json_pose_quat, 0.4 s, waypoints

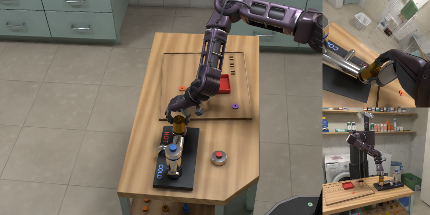R 501 -291 106, -1 1 -100, 80 -60 -1, 35, tips 13 13 105, 20 61 105, 5 60 106, -8 34 50, -18 33 45. Base. Camera 885 755 1319, -21 -67 -72, -93 35 -6
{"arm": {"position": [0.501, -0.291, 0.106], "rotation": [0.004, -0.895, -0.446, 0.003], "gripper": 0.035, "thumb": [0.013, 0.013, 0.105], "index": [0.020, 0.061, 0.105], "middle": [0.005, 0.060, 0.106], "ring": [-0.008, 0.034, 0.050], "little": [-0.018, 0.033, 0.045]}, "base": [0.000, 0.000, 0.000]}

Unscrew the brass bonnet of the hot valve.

{"arm": {"position": [0.501, -0.290, 0.106], "rotation": [0.005, -0.635, -0.772, 0.001], "gripper": 0.019, "thumb": [0.012, 0.031, 0.101], "index": [0.019, 0.052, 0.103], "middle": [0.005, 0.051, 0.103], "ring": [-0.008, 0.035, 0.048], "little": [-0.018, 0.034, 0.043]}}
